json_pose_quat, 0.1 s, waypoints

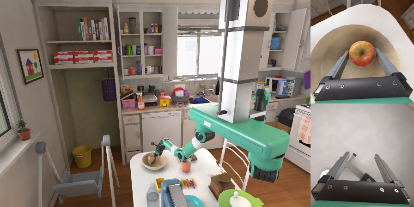R 399 136 1551, 39 32 86, -64 77 0, 80. L -157 704 775, -37 38 -85, 65 76 6, 80. Base. Camera -738 -620 1780, 41 86 -30, 90 -44 -2
{"right": {"position": [0.399, 0.136, 1.551], "rotation": [0.907, -0.088, 0.245, 0.331], "gripper": 0.080}, "left": {"position": [-0.157, 0.704, 0.775], "rotation": [0.249, -0.326, -0.904, -0.121], "gripper": 0.080}, "base": [0.000, 0.000, 0.000]}

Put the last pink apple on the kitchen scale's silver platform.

{"right": {"position": [0.399, 0.136, 1.552], "rotation": [0.907, -0.090, 0.246, 0.329]}, "left": {"position": [-0.156, 0.704, 0.776], "gripper": 0.076}}
